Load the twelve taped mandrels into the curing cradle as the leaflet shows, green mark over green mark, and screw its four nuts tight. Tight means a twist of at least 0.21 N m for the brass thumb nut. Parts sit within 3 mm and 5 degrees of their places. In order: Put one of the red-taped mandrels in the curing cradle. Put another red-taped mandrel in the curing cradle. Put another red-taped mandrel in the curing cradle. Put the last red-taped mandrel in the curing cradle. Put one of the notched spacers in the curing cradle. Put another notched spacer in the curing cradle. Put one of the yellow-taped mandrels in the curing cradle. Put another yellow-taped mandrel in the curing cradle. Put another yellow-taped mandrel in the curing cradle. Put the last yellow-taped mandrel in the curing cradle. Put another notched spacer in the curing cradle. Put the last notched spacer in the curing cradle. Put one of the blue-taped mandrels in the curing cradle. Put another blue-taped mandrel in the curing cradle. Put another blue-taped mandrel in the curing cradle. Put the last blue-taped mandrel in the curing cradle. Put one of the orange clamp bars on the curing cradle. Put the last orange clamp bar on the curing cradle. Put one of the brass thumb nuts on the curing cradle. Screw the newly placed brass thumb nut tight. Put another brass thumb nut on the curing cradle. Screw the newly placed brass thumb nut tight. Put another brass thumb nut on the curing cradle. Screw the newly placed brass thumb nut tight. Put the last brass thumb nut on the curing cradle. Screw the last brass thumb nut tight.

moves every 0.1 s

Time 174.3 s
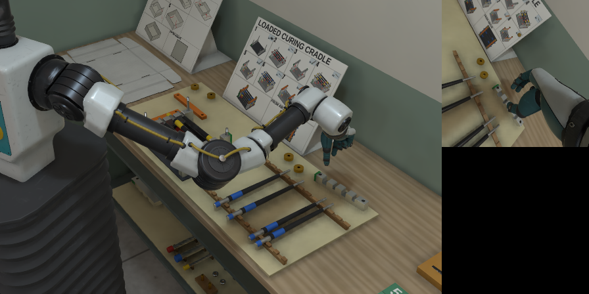C536 R572751580499600500540500592032t515523624i524570625m507571625r490541565l479539559e495708517

R521516499500519499500
R517522499499519499500
R514526500499519499500
R510527500500517499500
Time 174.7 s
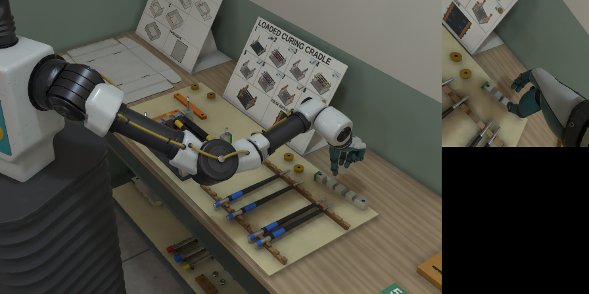C536 R579761580499600500563501578032t515523624i524570625m507571625r490541565l479539559e493713526

R506526500500515499500
R502522499500512499500
R500516500500508499500
R499508499
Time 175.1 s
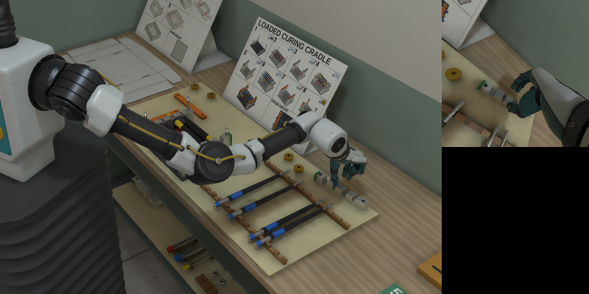C536 R581770580499600500574500567032t515523624i524570625m507571625r490541565l479539559e491718530

hold
hold
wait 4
R498500497
R498503495
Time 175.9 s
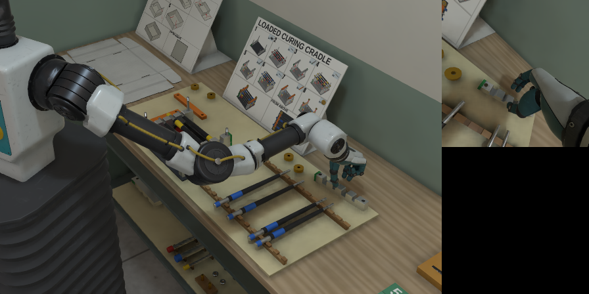C536 R581771580500600500574500567032t515523624i524570625m507571625r490541565l479539559e490718530

R498508496
R498511498
R498512500
R498510500
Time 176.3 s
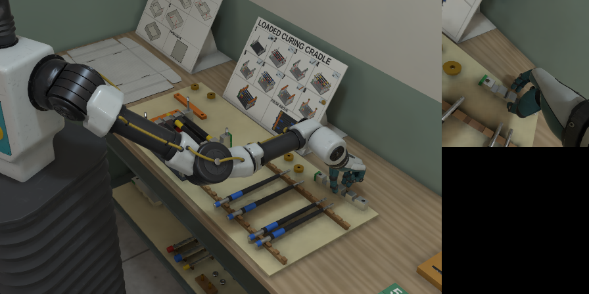C536 R581776578500600500574500568032t515523624i524570625m507571625r490541565l479539559e490719531

R498507500
hold
R498499499
hold
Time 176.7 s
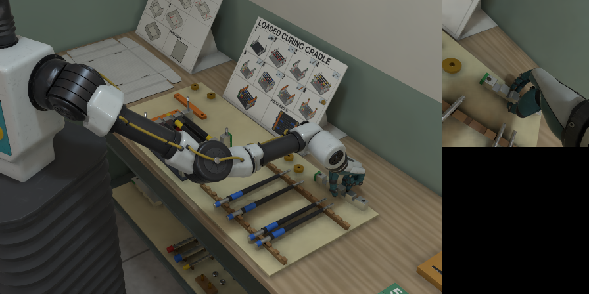C536 R581778579500600500574500568032t515523624i524570625m507571625r490541565l479539559e490719533

hold
hold
Rt500505500i500495500m500495500
hold
Ri500495500
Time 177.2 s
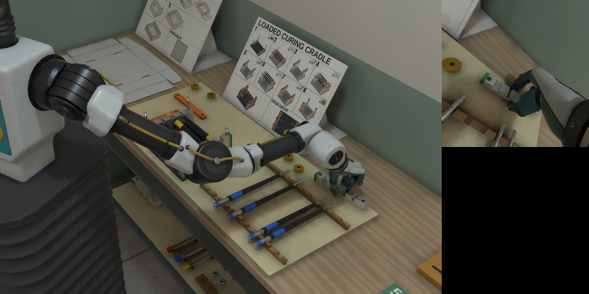C536 R581778579500600500574500567024t515527624i524566625m507566625r490541565l479539559e490719533

Rt500503500i500495500m500495500
Rt500503500i500495500
Rt500503500i500495500m500495500
Rt500499500i500495500m500495500
Rt500501500i500499500m500499500
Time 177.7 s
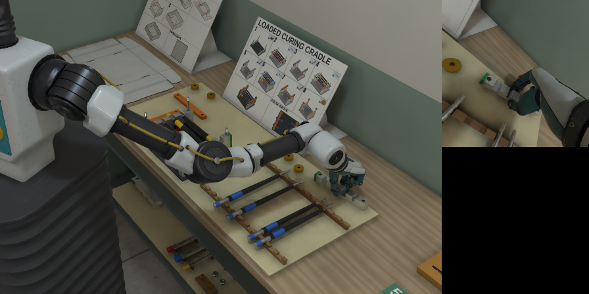C536 R581778579500600500574500567018t515528624i524561626m507561626r490541565l479539559e490719533

Rt501509498i499496498m499497498r500500499l500501499
Rt502519495i499493497m499494497r500500497l501500498
Rt502524492i498489496m499491496l501500497
Rt502522492r500500497l501501497
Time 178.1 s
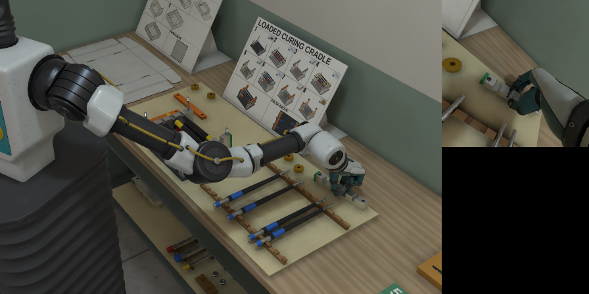C536 R581778578500600500574500567015t515531624i524561625m506561625r490541563l479539557e490719533

Rt502522492i498488496m500489495r500500497l501500497
Rl500500498
Rr500500497l500500498
Rm499490496l500500498
hold
Rr500501498l500501498
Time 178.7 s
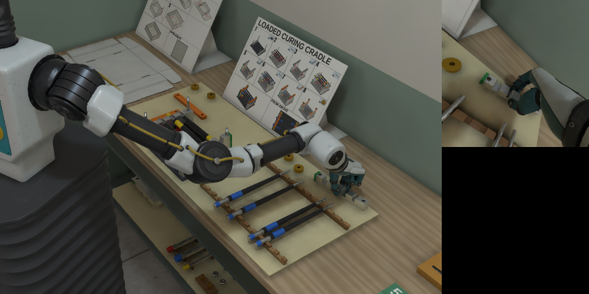C536 R581778578500600500574500567014t515531624i524561625m507561625r490541558l479540553e490719533

hold
hold
R497497500r499501499l500501499
hold
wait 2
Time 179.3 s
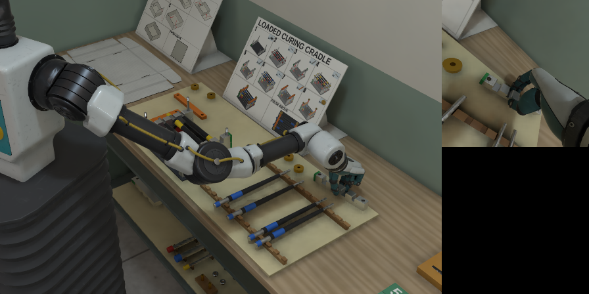C536 R581778579500600500574500567014t515531624i524561625m507561625r490542557l478541551e489719532

R498491500
R498484500
R499475499
R498468499
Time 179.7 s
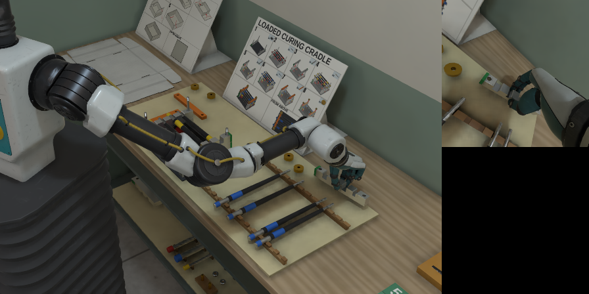C536 R581772579500600500574500567014t515531624i524561625m507561625r490542557l478541551e490719530

R498459499
R498455500
R498453500
R498458500
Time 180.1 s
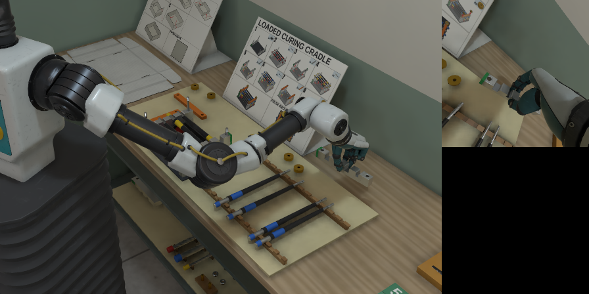C536 R581755579500600500574500567014t515531624i524561625m507561625r490542557l478541551e492714524

R498465500
R498472500
R498483500
hold
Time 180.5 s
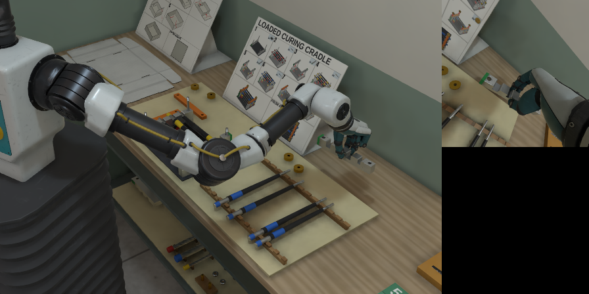C536 R581746579500600500574500567014t515531624i524561625m507561625r490542557l478541551e494711522

hold
hold
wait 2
B499504500
B498516501
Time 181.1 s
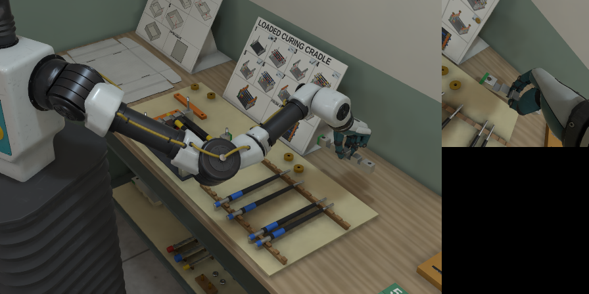C536 R581747579500600500574500567014t515531624i524561625m507561625r490542557l478541551e494711522

B496532501
R494493501499500499500 B495545502
R492492502 B494550502
B495547502
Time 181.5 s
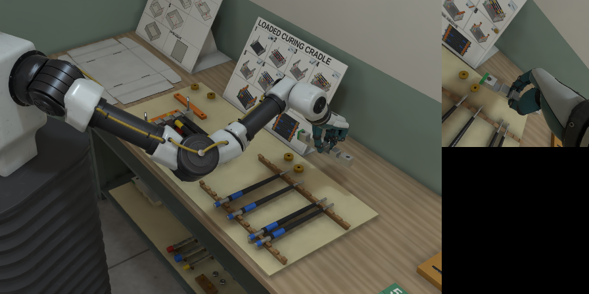C536 R565746587500600499573500568014t515531624i524561625m507561625r490542557l478541551e479711529

B496536501
R505502496 B498519501
hold
hold
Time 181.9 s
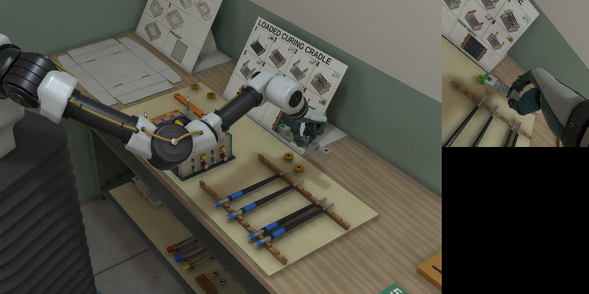C536 R555746591500600499573500568014t515531624i524561625m507561625r490542557l478541551e470711534

hold
hold
hold
hold
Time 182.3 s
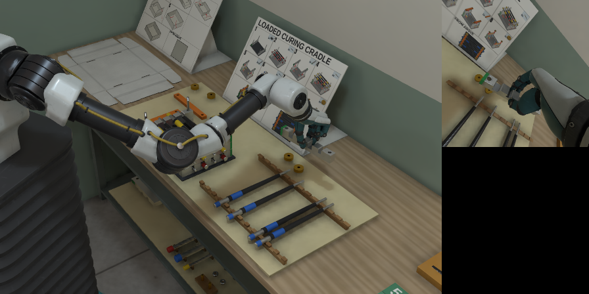C536 R556746591500600500573500568014t515531624i524561625m507561625r490542557l478541551e470711534

hold
hold
hold
hold
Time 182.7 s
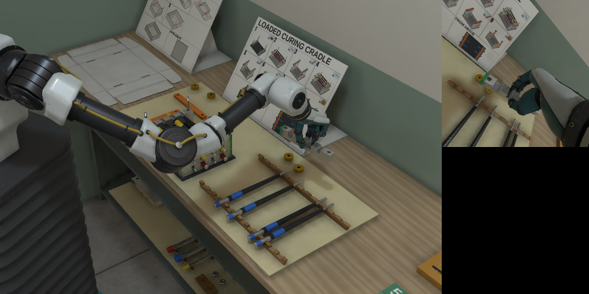C536 R556746590500600500573500568014t515531624i524561625m507561625r490542557l478541551e470711534

R488497505500498500500
R478497511500495500500
R468497517500491499500
R462497522500488499500
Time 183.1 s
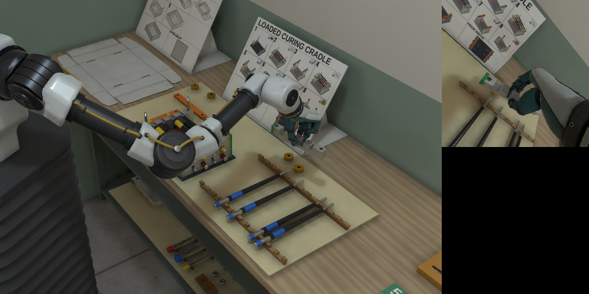C536 R549746595501600500569500573014t515531624i524561625m507561625r490542557l478541551e469712530

R456497525501485500500
R455497526501483500500
R454498527501481500500m499489495r500501499l500501500
R455498527500481500500
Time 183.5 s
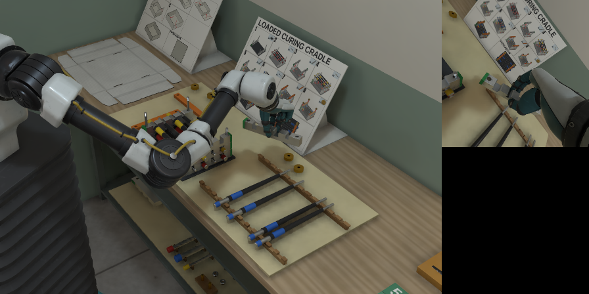C536 R531746605501600500550499587014t515531624i524561625m507561625r490542556l478541551e466715525

R457497526501481500500
R458497524501481501500
R460498523501481501500
R460498524501481500500
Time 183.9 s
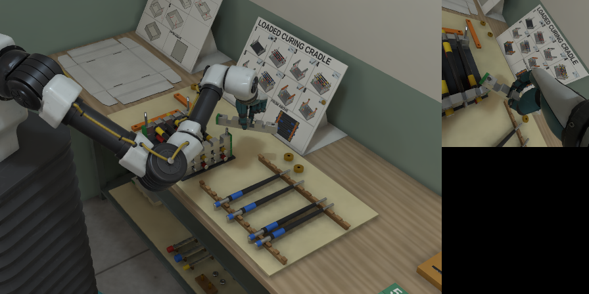C536 R514746615501600502525498597014t515531624i524561625m506561625r490543556l478542551e464720529

R460498524501481500500
R460498523500480500500
R461498523500481500500
R460497524501481500500
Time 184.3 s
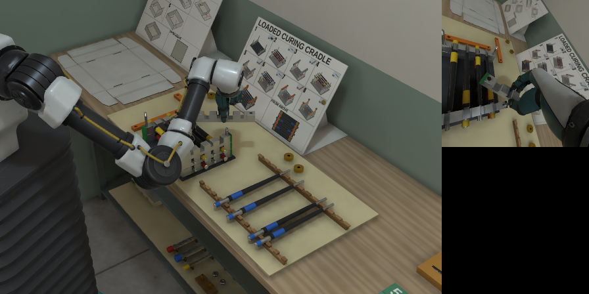C536 R498747625501600502498498600014t515531624i524561625m506561625r490543556l478542551e459727538

R459498524501481501500
R459498524501481501500
R458498525501481500500
R456499525500482500500
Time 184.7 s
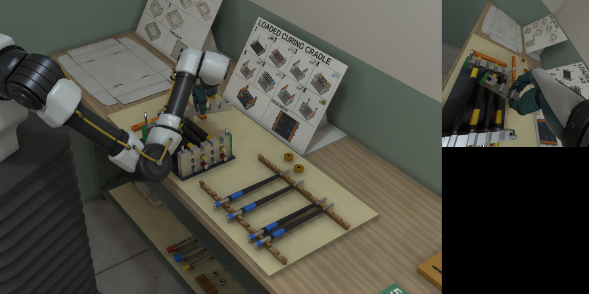C536 R481747635499600504471496596014t515531624i524561625m506561625r490543556l478542551e451733552

R455499527500482500500
R454500528500483501500
R458500525500486501500
R464501521501489500500
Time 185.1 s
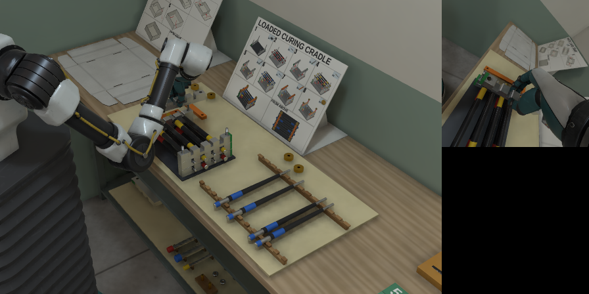C536 R463748646498600503449496586014t515531624i524561625m506561625r490543556l478542551e438738569

R473502515501492500500
R481503510500494500500
R490501504
hold
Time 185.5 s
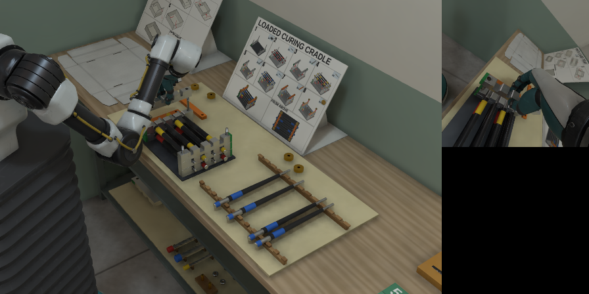C536 R455749651498600504442496581014t515531624i524561625m506561625r490543556l478542551e431739575

hold
hold
R499498500
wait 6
R499499500
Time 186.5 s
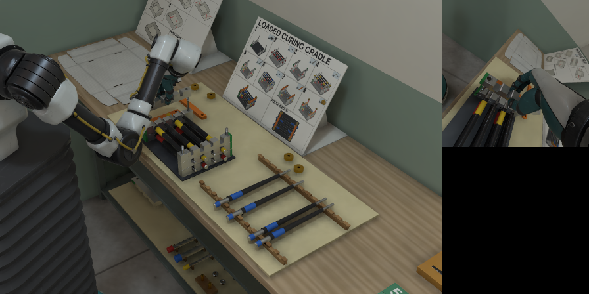C536 R455749651497600504442496581014t515531624i524561625m506561625r490543556l478542551e431739576

hold
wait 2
R499498500
R499499502501501500500
R500500504502501500500
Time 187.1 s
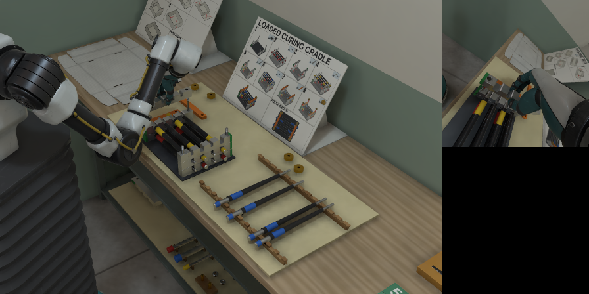C536 R456750651497600504442495581014t515531624i524561625m506561625r490543556l478542551e431739576

R500502503
R499503501
R499503500
R499503500
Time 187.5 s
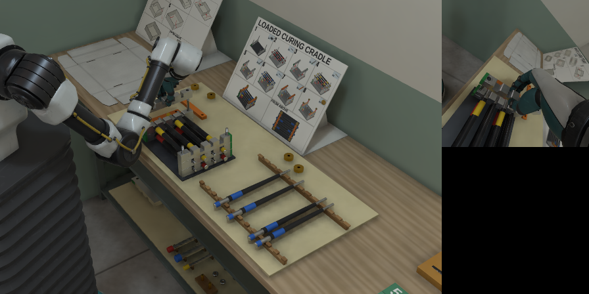C536 R456752652497600505442494582014t515531624i524561625m506561625r490543556l478542551e431739575

R499504500
R499504499
R498504499
R499504499
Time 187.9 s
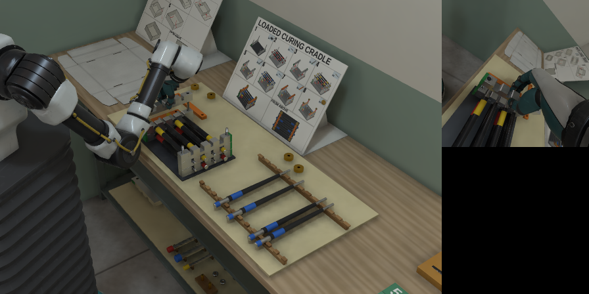C536 R456754652497600505443494582014t515531624i524561625m506561625r490543556l478542551e430740574

hold
R499500500
hold
hold
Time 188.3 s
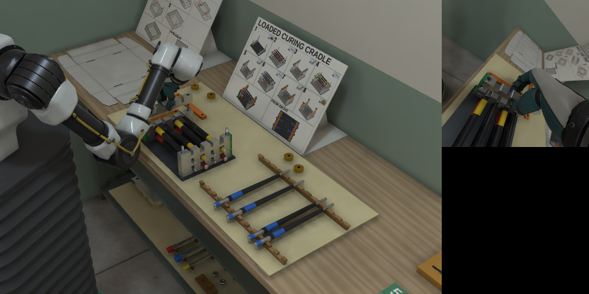C536 R456756652497600505442494582014t515531624i524561625m506561625r490543556l478542551e430740574

hold
R498504500498500499500
R498511501496500498500
R498514501496500498500
R498513501498500498500
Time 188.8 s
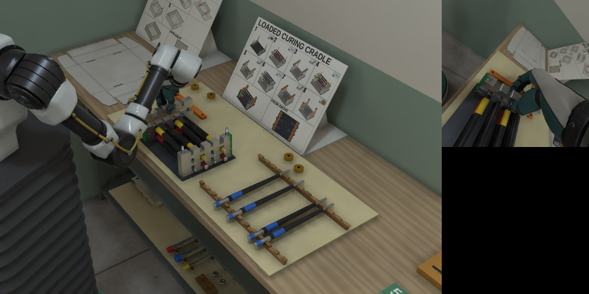C536 R456760652499600501442499582014t515531624i524561625m506561625r490543556l478542551e428740576

R498510500499500499500
R498507500
R498503500
hold
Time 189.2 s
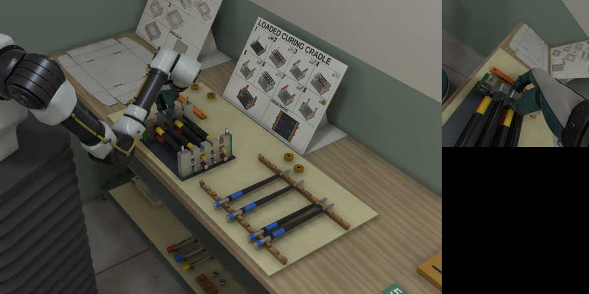C536 R456764652500600500442500582014t515531624i524560625m506561625r490543556l478542551e426741576

hold
R499499500t502517495i498491497m500492496
Rt500506499i499497499m500497499
Rt500499500i500501500m500501500
Rt500497500i500503500m500503500
Rt500496500i500505500m500505500
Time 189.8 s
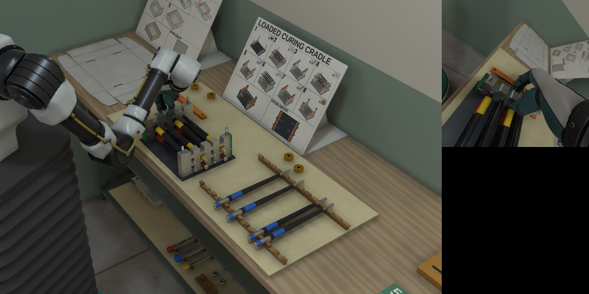C536 R456764652500600500442500582020t515528624i523563625m507563625r490543556l478542551e426741576

Rt500496500i500507500m500506500r500498504l501498503
Rt500498500i500505500r500499503l500499503
Ri500502500r500498507l500499504
Rr500500504l500499502
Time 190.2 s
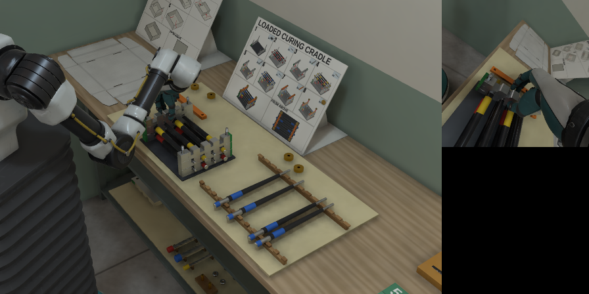C536 R456764652500600500442500582028t515525624i523568625m507568625r490541561l478541555e426741576

Rr500500504l501498504
Rr500500502
Rr500500502l501499503
Rr500500502
R498497500l500500502
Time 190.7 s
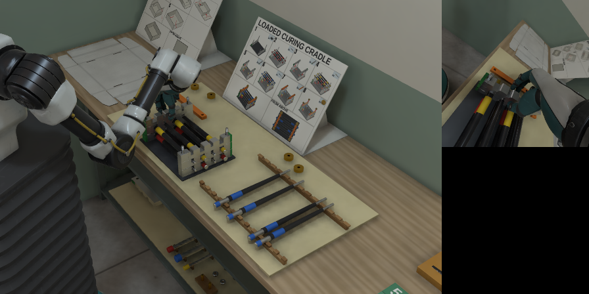C536 R456764652500600500442500582028t515525624i523568625m507568625r490541565l479539559e426741576

R498491500r500499501
R499484500
R499482499
R499484499
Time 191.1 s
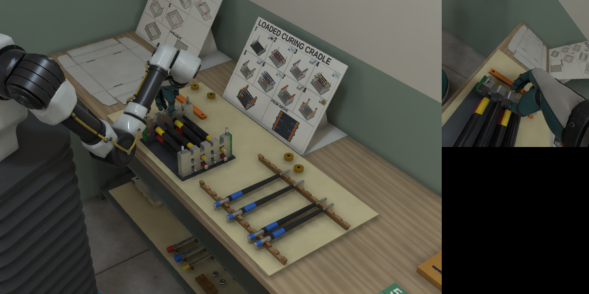C536 R456759652500600500442500582028t515525624i523568625m507568625r490540566l478539560e427740577

R499490500
hold
hold
hold
Rt500499500i500502500m500499500
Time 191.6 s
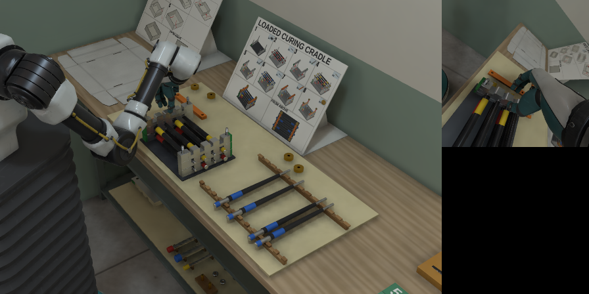C536 R456757652500600500442500582028t515525624i523568625m507568625r490540566l478539560e428740577

Rt500492501i499511502m499492496
Rt500478502i497525502m498479477
Rt500469500i494529500m499477461
Rt501471497i494525496m498488460
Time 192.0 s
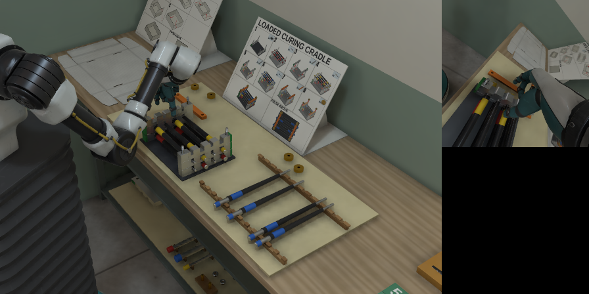C536 R456757652500600500442500582055t515500626i521595627m504545594r490540566l478539560e428740577

Rm501496474
Ri498507498m501499491
Rt500497499i498503499m501499495
hold
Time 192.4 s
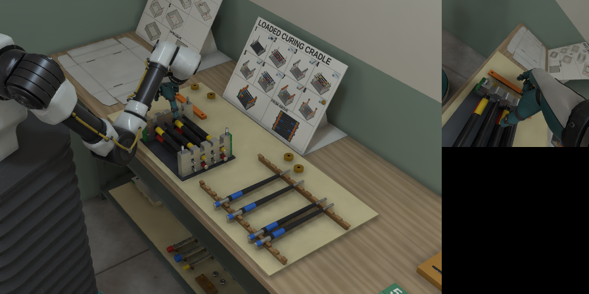C536 R456757652500600500442500582072t515488623i516606624m506543576r490540566l478539560e428740577

hold
R503492493t500517502i500488502
R509486486i500488502
R518484475t500515501i500486501
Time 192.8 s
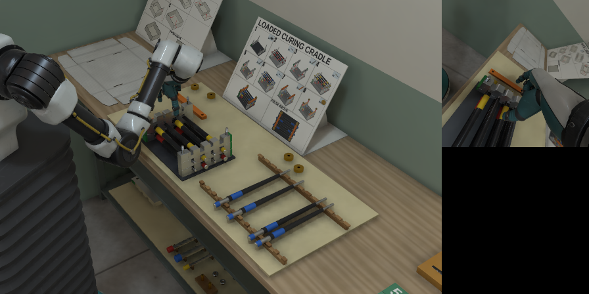C536 R458754649500600500442500582052t515502625i515595626m506544574r490540566l478539560e430739575

R524487467t500510500i500488500
R530491460t500511500i500489500
R531494458t500513500i500489500
R532495457t500511500i500489500
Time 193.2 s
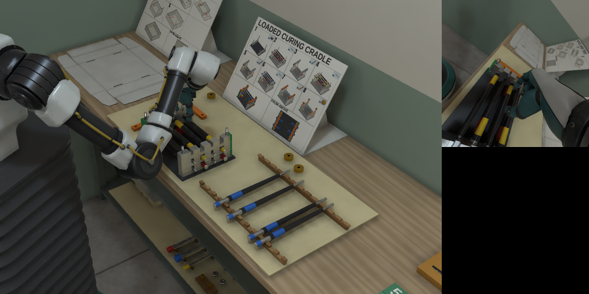C536 R471751633500600500442500582031t515516625i515580626m506543574r490540566l478539560e446737557

R532495458t500509500i500488500
R532496457t500509500i500488500
R532497456t500510500i500488500
R532499457t500506500i500494500
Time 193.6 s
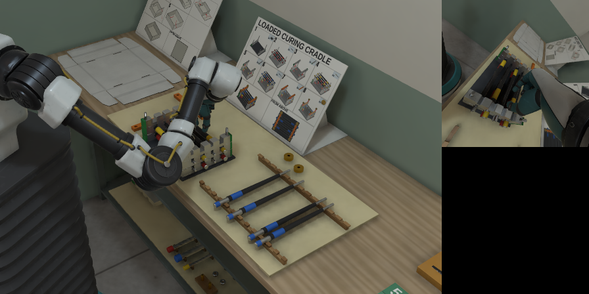C536 R485750615500600500442500582012t515527625i515566626m506543574r490540566l478539560e460725534

R533500457t500505500i500495500
R533501457t500504499i500495499l501500499
R532502457t500511497i501488497m500500498r500500498l501501498
R532505457t500501500i500499500m500501500r500501500l501500500
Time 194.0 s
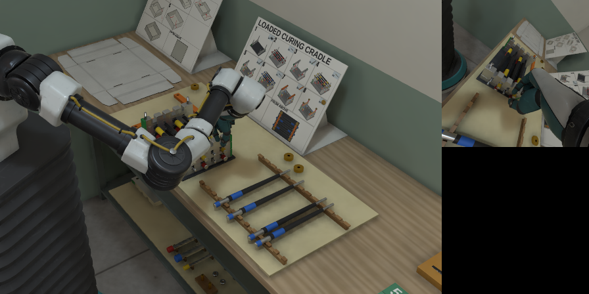C536 R500752597500600500442500582000t515535623i516557624m506543573r490540565l479539559e468707517

R532509458i499503501m500500501r500500501
R531514459i499506501m500500501r500500501l500500501
R528519462
R523524469i500501500
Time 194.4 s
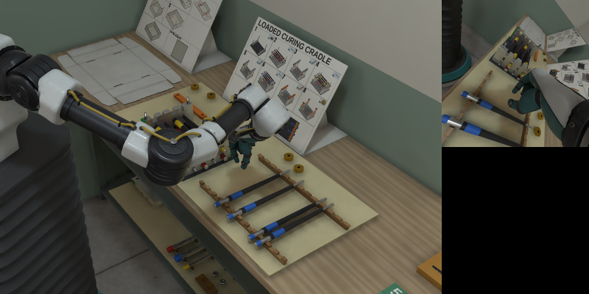C536 R513759581500600501443499582007t515531625i515562625m506544574r490540566l479539560e470699511

R514527479
R508525488
R503518495499499499500
R500509499
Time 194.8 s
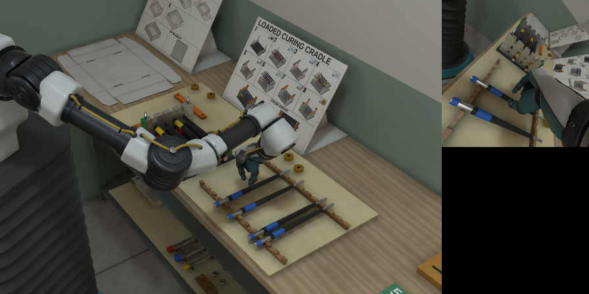C536 R516769576500600500442500581007t515531625i515562625m506544574r490540566l479539560e468705515

R498502500
hold
hold
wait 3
R498504501
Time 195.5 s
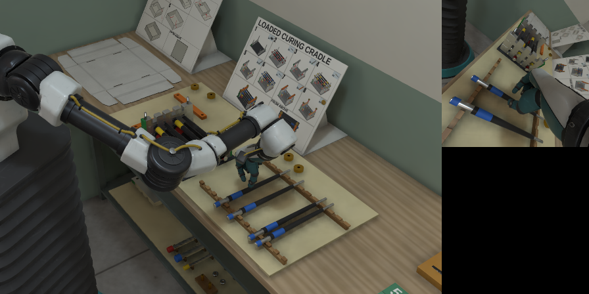C536 R516769576500600500442500581007t515531625i515562625m506544574r490540566l479539560e468706515

R498511502
R498516502
R499516501
R499512500
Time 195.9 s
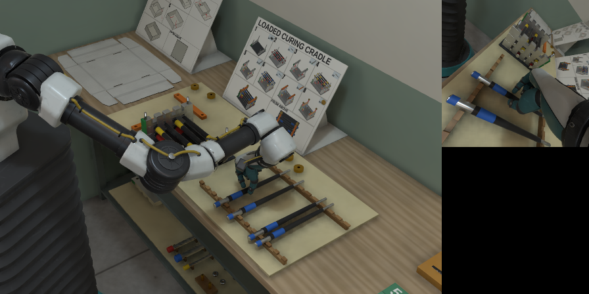C536 R516776577500600500442500581007t515531625i515562625m506544574r490540566l479539560e467711518

R499506500
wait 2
R498498500
hold
Rt499507499i500495500
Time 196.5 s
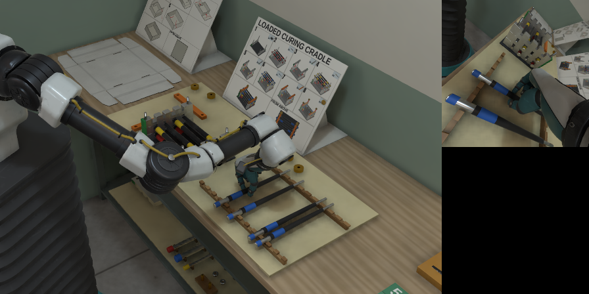C536 R516777577500600500442500581007t515531625i515562625m506544574r490540566l479539560e466712519

hold
Rt500502500i501495500
Rt501503499i501497499
Rt501509497i501492497m500500498r500500498l500500499
Rt501514495i502488495m500500497r500500497l500500497
